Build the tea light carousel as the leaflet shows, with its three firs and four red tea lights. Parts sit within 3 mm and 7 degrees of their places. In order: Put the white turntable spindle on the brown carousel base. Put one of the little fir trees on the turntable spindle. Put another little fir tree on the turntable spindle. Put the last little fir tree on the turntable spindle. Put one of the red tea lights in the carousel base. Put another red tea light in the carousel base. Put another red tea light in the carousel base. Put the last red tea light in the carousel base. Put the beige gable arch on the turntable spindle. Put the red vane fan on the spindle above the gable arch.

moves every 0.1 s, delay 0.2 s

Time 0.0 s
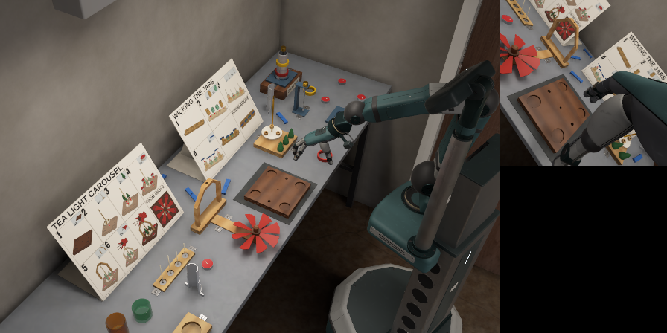C544 R555820590500600499403500522096t515488623i521606624m504606625e667741569

hold
Rm500498500
Ri498500500m500481499
Ri496500500m500456485
Ri495500500m501445462
Rm502460457
Ri498500500m502483469
Rm501496487
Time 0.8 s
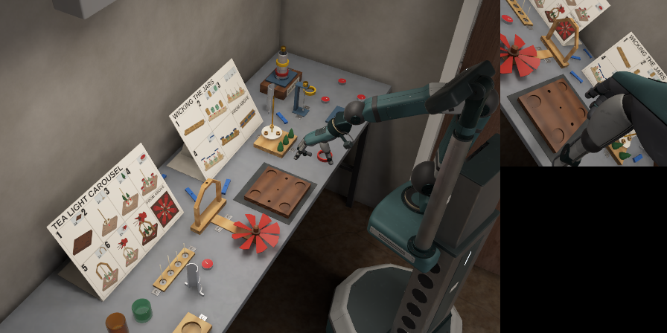C544 R555820590500600499403500522076t515488623i517605624m505552599e667741569

Rm500499493
Rt500501500i500499500
R494500501t500505501i500496501m500500497
R486500503t500506501i500495501
R474500507500501500500t500504501
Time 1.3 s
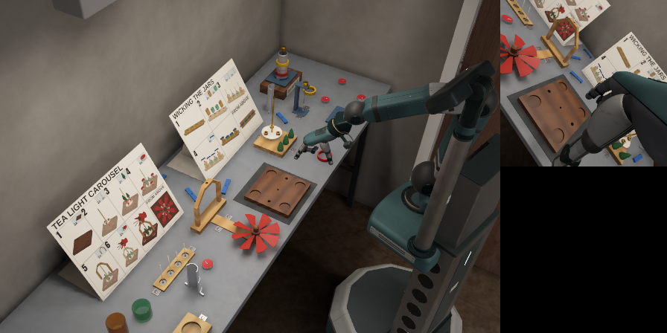C544 R555819590500600499403500522070t515489623i516604624m506544575e667741569

R466499512499502500500
R469498518499505501500
R480497524498508502500
R497495528498511503500
R511495533497514503500
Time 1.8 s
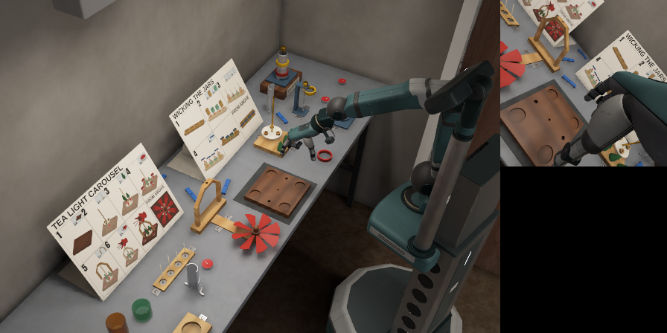C544 R542819596500600498404500527063t515494624i516600625m506544574e654740572

R518496536497516503500
R518497539497517503500
R514498542497517503500
R510499543497517504500
R508500545497517505500
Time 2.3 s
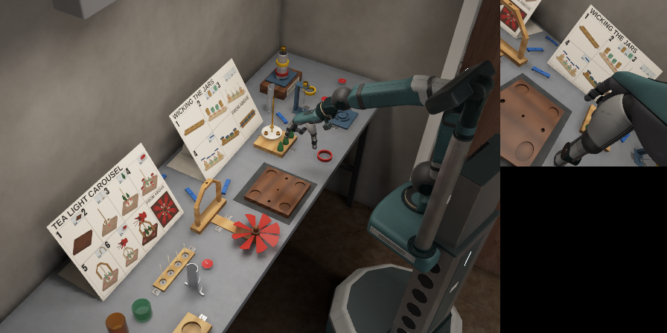C544 R547817612493599492414498552063t515494624i516600625m506544574e654740571

R506501546497517505500
R503503548497516505500
R501505549498516505500
R499509551498516505500
R495513552497515506500
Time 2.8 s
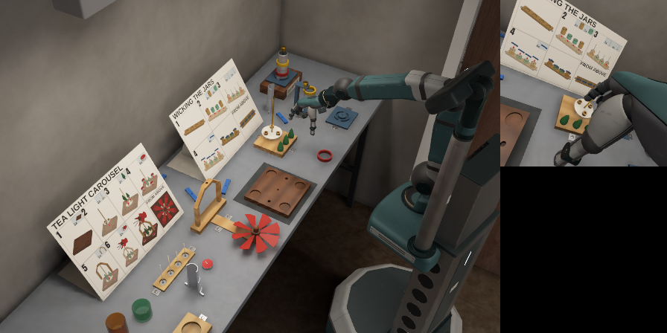C544 R548818637480598490436495577063t515494624i516600625m506544574e648740575

R490519551497514505500
R487524549497512504500
R484529546497510504500
R481532542497509503500
R480533537497507503500
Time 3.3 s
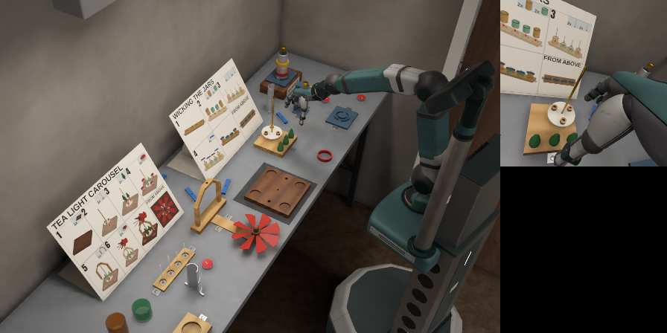C544 R542828662470595489456496590063t515494624i516600625m506544574e632743589

R481532532497506502500
R484527525498504501500
R488520517499502501500
R493511509
R498504504500501501500
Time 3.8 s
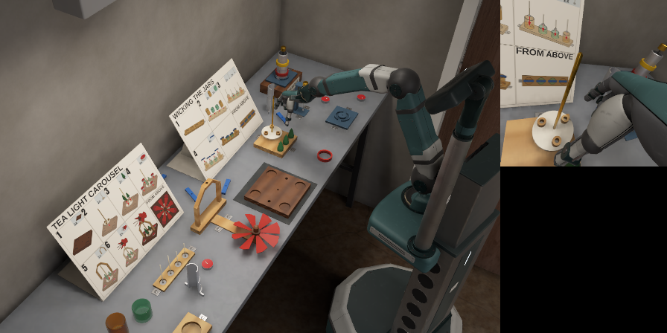C544 R532842676467594487464500593063t515494624i516600625m506544574e619752604

hold
hold
R499501499
R494507496500498500500
R488514494500497500500
R485523493500497500500
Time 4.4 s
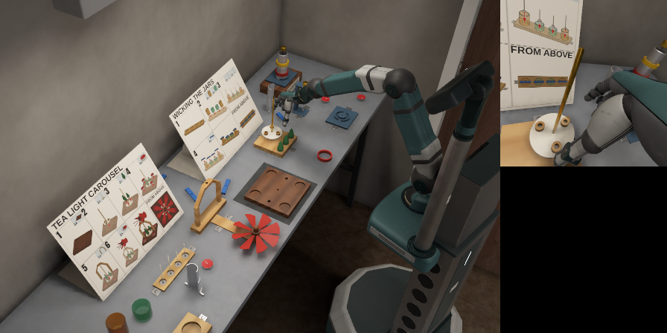C544 R531844677466593487465500594063t515494624i516600625m506544574e617753605

R486527493500497500500
R491529495
R495526497
R499521499
R500514500
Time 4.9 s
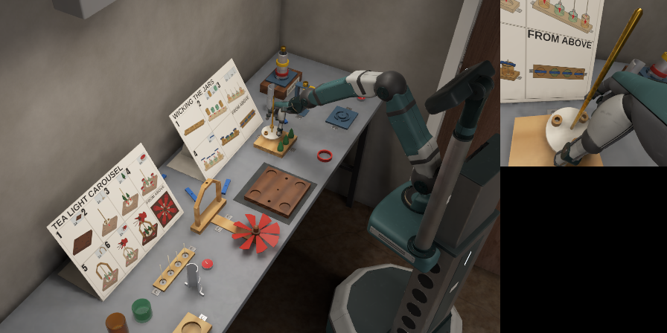C544 R525856674467593486461500592063t515494624i516600625m506544574e610759609

R501508500
hold
hold
hold
Rt500505500i500494500
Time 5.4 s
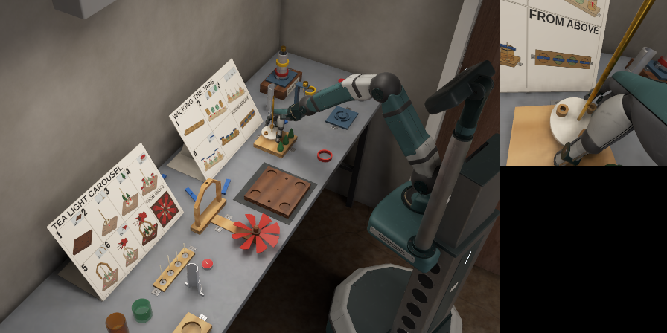C544 R525862674467593486461500592063t515494624i516600625m506544574e609760610

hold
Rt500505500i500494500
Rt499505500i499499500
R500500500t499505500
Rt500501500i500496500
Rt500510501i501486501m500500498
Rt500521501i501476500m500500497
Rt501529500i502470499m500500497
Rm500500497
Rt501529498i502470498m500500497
